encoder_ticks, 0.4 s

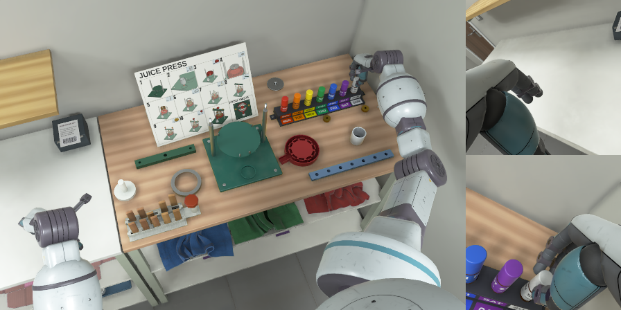R joints -18 58 59 54 51 -57 -3, 203 -1118 102, 1 -1 -100, 53 -85 1, 15, tips 22 41 152, 34 76 154, 8 77 153. L joints 69 13 -48 85 27 -94 45, 807 -30 290, 0 0 -100, -100 0 0, 119, tips 21 14 152, 30 -130 154, 6 -130 154. Torso joints 569. Base. Camera 157 162 1406, 23 -48 -84, -91 -41 -1
1845,2712,2718,2660,2629,1398,2018,15,22,41,152,34,76,154,8,77,153,2830,2192,1499,3020,2353,982,2562,119,21,14,152,30,-130,154,6,-130,154,569,0,0,2048

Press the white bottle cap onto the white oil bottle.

1835,2716,2733,2672,2628,1378,2023,1,25,66,143,31,62,149,8,63,148,2831,2192,1499,3020,2353,982,2562,119,21,13,152,30,-130,154,6,-130,154,569,0,0,2048
